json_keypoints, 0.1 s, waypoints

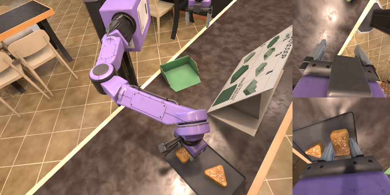R 412 -682 54, 0 0 -100, -71 70 0, 48. L 425 -42 171, 0 0 -100, -96 27 0, 94. Base. Camera 390 -897 647, -23 58 -78, 97 19 -15
{"right": {"points": [411.2, -682.5, 174.0, 435.7, -706.2, 54.1, 387.7, -658.5, 54.0]}, "left": {"points": [424.8, -42.6, 291.1, 369.8, -27.1, 171.2, 479.5, -57.5, 170.9]}, "base": [0.0, 0.0, 0.000]}

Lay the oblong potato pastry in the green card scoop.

{"right": {"points": [403.5, -572.9, 224.9, 432.3, -586.0, 104.8, 374.0, -560.0, 105.0]}, "left": {"points": [425.0, -41.3, 291.3, 369.4, -26.1, 171.6, 479.2, -56.5, 171.0]}, "base": [0.6, 0.0, 0.001]}
